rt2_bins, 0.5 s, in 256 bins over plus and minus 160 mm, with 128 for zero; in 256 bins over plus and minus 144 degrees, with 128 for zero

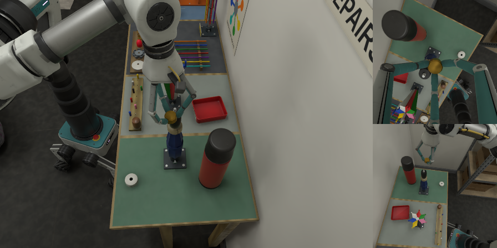R 653 -270 373, 10 -2 -100, -95 -28 -9, 25, tips 0 -20 200, 18 11 200, -14 7 198. Base. Camera 788 -625 911, -13 53 -84, 95 30 4

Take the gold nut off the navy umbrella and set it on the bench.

0 132 71 70 135 123 91 240 128 131 127 124 124 126 133 125 125 128 128 128
